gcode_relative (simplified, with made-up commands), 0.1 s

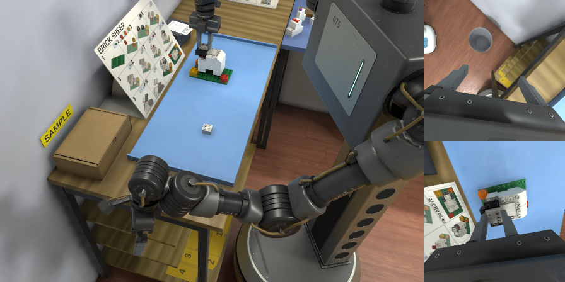R 346 -570 142, 0 0 -100, -88 47 0, 31. L 642 162 112, 25 1 -97, 1 -100 0, 110. Base. Camera 562 614 927, -14 -65 -75, -98 18 3

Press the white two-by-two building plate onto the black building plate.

T1 G91 G1 X0.0 Y0.0 Z0.0 A0.0 B0.0 C0.0 S0.0
